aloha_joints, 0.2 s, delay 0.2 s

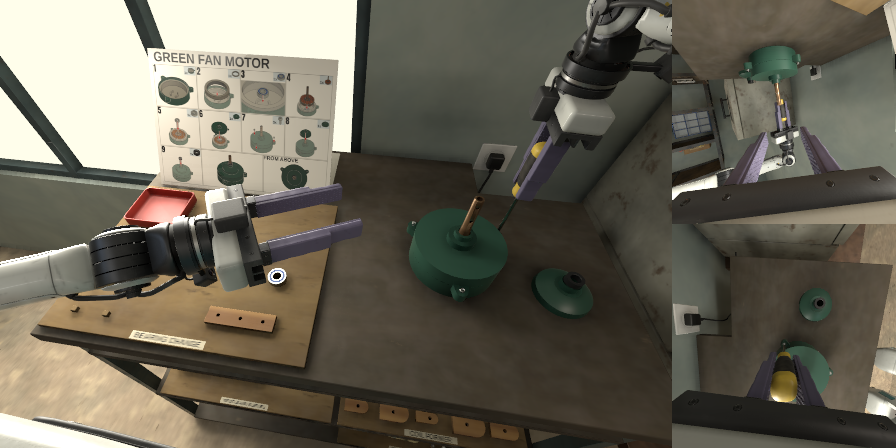R joints 109 21 -122 57 -62 80 121, 603 -209 176, 1 -1 -100, -100 4 -1, 29. L joints 26 68 -53 130 -157 -2 -145, 437 70 224, 54 -84 -6, 84 54 0, 60. Torso joints 367. Base. Head 12 49. Camera 146 16 533, 64 14 -75, 21 -98 0
[0.450, 1.194, -0.925, 2.273, -2.734, -0.040, -2.522, 0.47, 1.899, 0.366, -2.121, 1.001, -1.085, 1.396, 2.114, 0.23, 0.367, 0.000, 0.000, 0.000, 0.210, 0.851]

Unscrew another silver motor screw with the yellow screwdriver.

[0.453, 1.194, -0.927, 2.272, -2.734, -0.040, -2.521, 0.47, 1.850, 0.393, -2.014, 1.006, -1.178, 1.434, 1.183, 0.00, 0.367, 0.000, 0.000, 0.000, 0.210, 0.851]
